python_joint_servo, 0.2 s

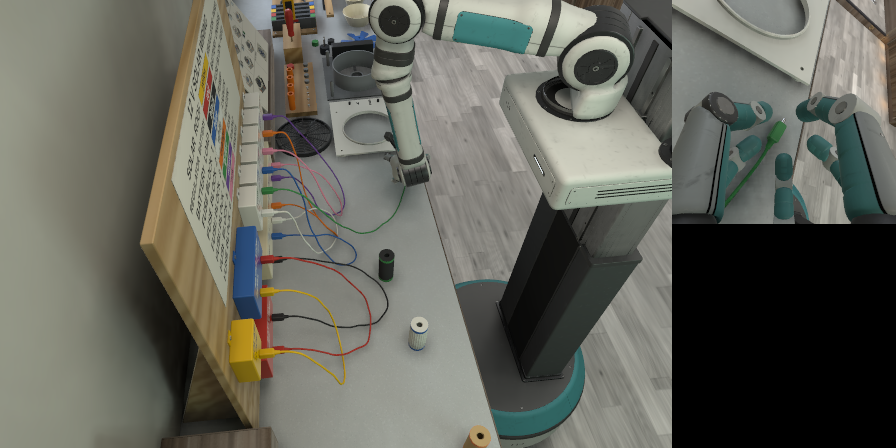R joints 20 76 118 68 -56 124, 316 -296 61, -10 -78 -61, -92 31 -25, 46, tips 0 -31 147, 30 -10 147, 19 25 147, -18 25 146, -29 -10 147. Torso joints 922. Base. Camera 561 767 1059, -1 -65 -76, -100 8 -5
arm.servo_j([0.341, 1.323, 2.051, 1.191, -0.979, 2.165])
arm.gripper.move(0.046)
arm.move_thumb(0.000, -0.031, 0.147)
arm.move_index(0.030, -0.010, 0.147)
arm.move_middle(0.019, 0.025, 0.147)
arm.move_ring(-0.018, 0.025, 0.146)
arm.move_little(-0.029, -0.010, 0.147)
torso.move(0.922)
base.move(0.000, 0.000, 0.000)

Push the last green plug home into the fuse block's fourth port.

arm.servo_j([0.384, 1.362, 1.973, 1.275, -0.954, 2.125])
arm.gripper.move(0.047)
arm.move_thumb(0.000, -0.030, 0.146)
arm.move_index(0.031, -0.010, 0.146)
arm.move_ring(-0.018, 0.025, 0.147)
arm.move_little(-0.029, -0.010, 0.146)
